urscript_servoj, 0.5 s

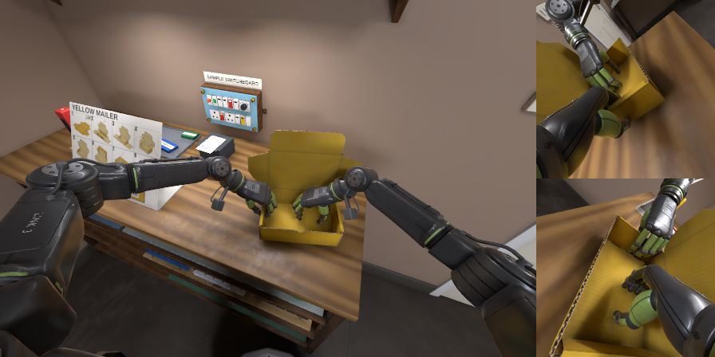R joints 60 22 -67 69 89 -62 -51, 531 -34 17, 1 1 -100, 8 100 1, 48, tips 16 15 124, 21 78 125, 4 78 125, -13 78 121, -27 80 109. L joints 77 42 -99 84 115 -40 -59, 512 124 28, 9 -6 -99, -14 99 -7, 4, tips 15 -46 122, 22 -64 125, 4 -66 124, -13 -67 121, -28 -67 109. Torso joints 453. Base. Head 12 43. Camera 101 18 587, 71 14 -69, 20 -98 0
servoj([1.0454, 0.3898, -1.1780, 1.2079, 1.5456, -1.0897, -0.8939]) # right
rq_move(129) # right
set_thumb([0.016, 0.015, 0.124]) # right
set_index([0.021, 0.078, 0.125]) # right
set_middle([0.004, 0.078, 0.125]) # right
set_ring([-0.013, 0.078, 0.121]) # right
set_little([-0.027, 0.080, 0.109]) # right
servoj([1.3465, 0.7358, -1.7340, 1.4676, 2.0091, -0.6934, -1.0321]) # left
rq_move(244) # left
set_thumb([0.015, -0.046, 0.122]) # left
set_index([0.022, -0.064, 0.125]) # left
set_middle([0.004, -0.066, 0.124]) # left
set_ring([-0.013, -0.067, 0.121]) # left
set_little([-0.028, -0.067, 0.109]) # left
set_torso([0.453])
set_base([0.000, 0.000, 0.0000])
set_head([0.2019, 0.7589])

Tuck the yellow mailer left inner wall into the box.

servoj([1.0156, 0.3880, -1.1785, 1.1846, 1.5503, -1.0686, -0.9316]) # right
rq_move(169) # right
set_thumb([0.015, 0.020, 0.124]) # right
set_index([0.020, 0.078, 0.125]) # right
servoj([1.3353, 0.7472, -1.7085, 1.4648, 2.0362, -0.7048, -1.0673]) # left
rq_move(254) # left
set_thumb([0.019, -0.070, 0.109]) # left
set_index([0.021, -0.053, 0.122]) # left
set_middle([0.004, -0.061, 0.122]) # left
set_ring([-0.013, -0.065, 0.121]) # left
set_little([-0.027, -0.065, 0.109]) # left
set_base([0.000, 0.000, 0.0001])
